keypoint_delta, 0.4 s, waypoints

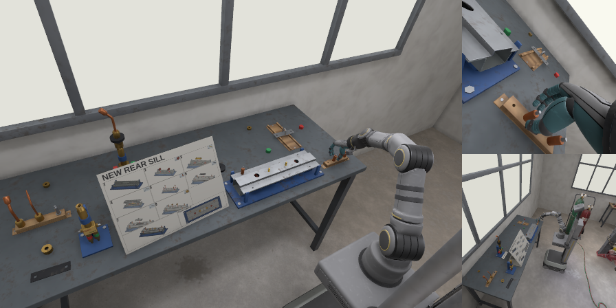R 559 910 1019, 0 100 0, -48 0 88, 27, tips 12 20 105, 20 59 105, 5 59 105. Base. Camera 960, 4 67 74, 100 -7 0

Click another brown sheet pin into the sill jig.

R500502500495499508505499490t500506500i500495500m500496500 B500500500
